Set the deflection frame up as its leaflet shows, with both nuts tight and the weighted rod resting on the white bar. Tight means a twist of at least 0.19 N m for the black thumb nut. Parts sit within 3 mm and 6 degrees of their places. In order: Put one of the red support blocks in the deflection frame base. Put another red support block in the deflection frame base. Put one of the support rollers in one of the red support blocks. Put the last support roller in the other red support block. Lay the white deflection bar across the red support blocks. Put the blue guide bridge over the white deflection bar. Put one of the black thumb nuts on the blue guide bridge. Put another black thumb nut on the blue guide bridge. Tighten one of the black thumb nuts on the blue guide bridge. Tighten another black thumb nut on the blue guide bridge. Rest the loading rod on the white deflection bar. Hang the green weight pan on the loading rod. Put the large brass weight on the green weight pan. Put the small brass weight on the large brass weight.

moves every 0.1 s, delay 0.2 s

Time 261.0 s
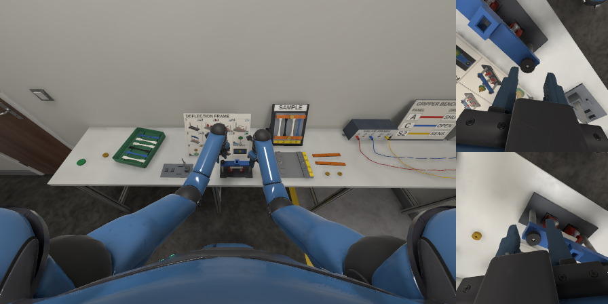C554 R543691362499600500428500430040e551647284 L489685373500600500426500433030e464637298 E500554

R521500468499482499500 L485500498500482500500
R522500468500482500500 L485500498500482500500
R522501469501482500500 L486500498500482500500
R520501472504483499500 L486501497500482500500
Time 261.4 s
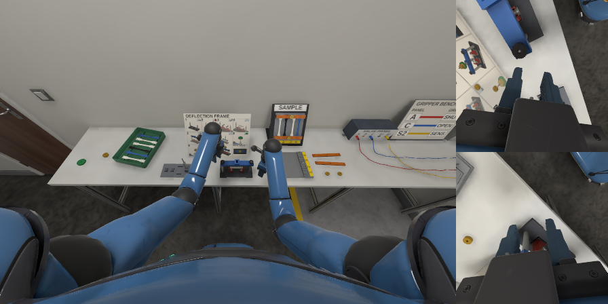C554 R552691350500600501448500415040e554652270 L483685372500600500445500416030e461639296 E500554

R518501475508485498500 L485501498500481500500
R519501474507485497500 L485501498500482500500
R520502472502484497500 L485501497499482501500
R518505474497485498500 L486501497499482501500
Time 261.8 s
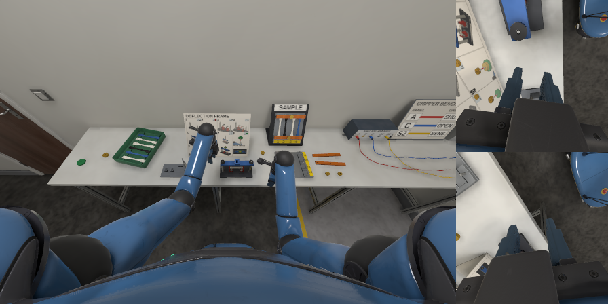C554 R562692336501599510474510404040e555655253 L476685371500600500475501403030e458641294 E500554

R515507477494487500500 L486501498500482500500
R510507484493491500500 L485502499500481500500
R505506491494496500500 L486502499500482500500
R502503496496498500500 L486501498500482500500
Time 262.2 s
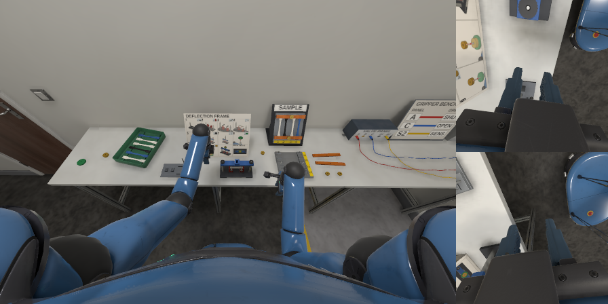C554 R568694327500600505492505400040e555655248 L470686370500600500500500400030e455642293 E500554

R501501498 L485501497500482500500
L485501497500482500500
L485500498500482500500
L486500498500482500500
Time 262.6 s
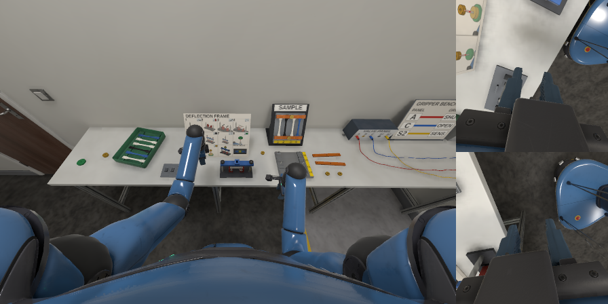C554 R569695325500600500495500400040e555655248 L464686369500600500528500404030e453643291 E500554

L486501498500482500500
L486502498499481500500
L486502497499481500500
L485501497500482501500
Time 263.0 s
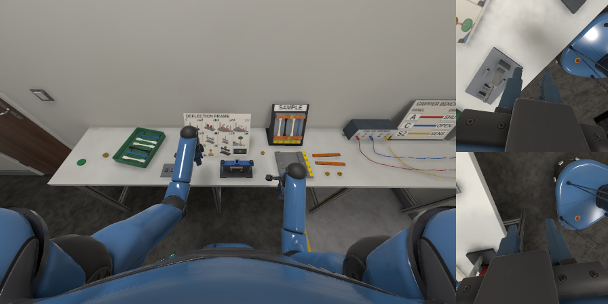C554 R569695325500600500495500400040e555655248 L457687368501600500557500418030e450644290 E500554

L485501498500482501500
L485500498500482500500
L486500498500482500500
L486501498500482500500
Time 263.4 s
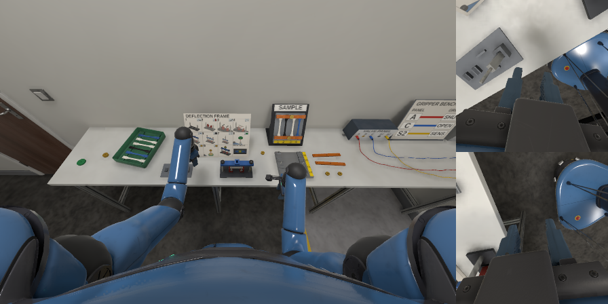C554 R569695325500600500495500400040e555655248 L450687367500600500578500437030e448644289 E500554

L485502498500482500500
L485502497500482500500
L486502497500482500500
L486504498500482500500
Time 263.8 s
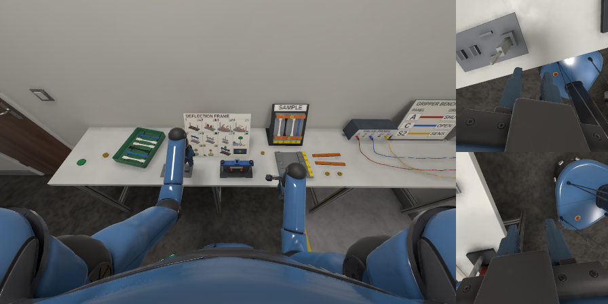C554 R569695325500600500495500400040e555655248 L443688366500600500592500462030e446645288 E500554

L486506498500482500500
L487511497500483500500
L488515498500485500500
L492517499500491500500
